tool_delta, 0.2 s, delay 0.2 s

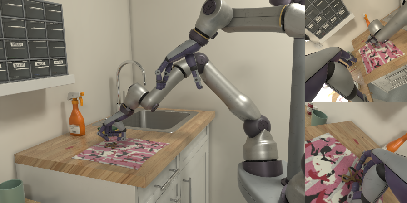R -187 393 1185, 0 100 -1, -96 0 28, 12, tips 17 27 113, 25 75 114, 5 36 98, -11 30 88. L 86 114 914, 0 100 0, 94 0 -34, 106, tips 17 12 136, 28 -115 137, 5 -116 138, -18 -116 134. Camera 411, -1 18 98, 100 4 0

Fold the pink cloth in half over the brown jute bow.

R507465465500499522499t500500500i500500500m500500500r500500500 L500500500
